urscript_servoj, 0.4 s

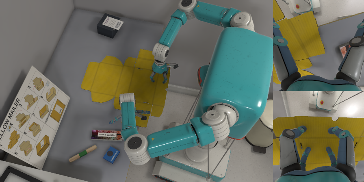R joints 66 37 -83 105 74 -74 26, 365 -105 842, -7 7 -100, 56 83 2, 77, tips 0 -49 123, 42 0 123, 0 42 123, -43 0 123. L joints 64 50 -80 100 77 -71 11, 424 204 843, -4 -5 -100, -59 81 -2, 126, tips 0 105 100, 104 0 100, 0 -104 100, -103 0 101. Torso joints 495. Base. Camera 168 848 2283, 17 -49 -86, -93 -36 2
servoj([1.1564, 0.6528, -1.4543, 1.8391, 1.2933, -1.2851, 0.4481]) # right
rq_move(99) # right
set_thumb([0.000, -0.049, 0.123]) # right
set_index([0.042, 0.000, 0.123]) # right
set_middle([0.000, 0.042, 0.123]) # right
set_ring([-0.043, 0.000, 0.123]) # right
servoj([1.1088, 0.8693, -1.4018, 1.7539, 1.3478, -1.2436, 0.1836]) # left
rq_move(0) # left
set_thumb([0.000, 0.105, 0.100]) # left
set_index([0.104, 0.000, 0.100]) # left
set_middle([0.000, -0.104, 0.100]) # left
set_ring([-0.103, 0.000, 0.101]) # left
set_torso([0.495])
set_base([0.000, 0.000, 0.0000])

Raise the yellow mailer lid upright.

servoj([1.1858, 0.5507, -1.4581, 1.7455, 1.2760, -1.3076, 0.4794]) # right
rq_move(126) # right
set_thumb([0.000, -0.041, 0.123]) # right
set_index([0.040, 0.000, 0.123]) # right
set_middle([0.000, 0.040, 0.123]) # right
set_ring([-0.040, 0.000, 0.123]) # right
servoj([1.1649, 0.7905, -1.3986, 1.3501, 1.4497, -1.2366, -0.3736]) # left
set_thumb([0.000, 0.105, 0.099]) # left
set_index([0.104, 0.000, 0.099]) # left
set_middle([0.000, -0.104, 0.099]) # left
set_ring([-0.105, 0.000, 0.099]) # left
set_base([0.000, 0.000, -0.0001])
